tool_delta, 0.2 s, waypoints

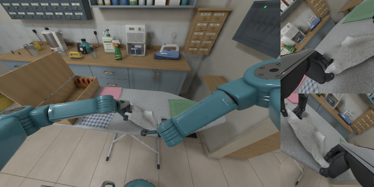R 106 497 232, -1 100 -5, 26 5 96, 29, tips 15 25 124, 21 68 125, 4 71 125. L -89 487 338, 0 100 0, -33 0 -94, 20, tips 15 -30 124, 21 -65 125, 4 -65 125. Base. Head 6 43. Camera 1394, 0 68 73, 100 0 0

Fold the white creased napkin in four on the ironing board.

R500506500500500500487t500506500i500492500m500492500 L500500500500500500492t500496501i500505501m500506501 B500500500 E498500
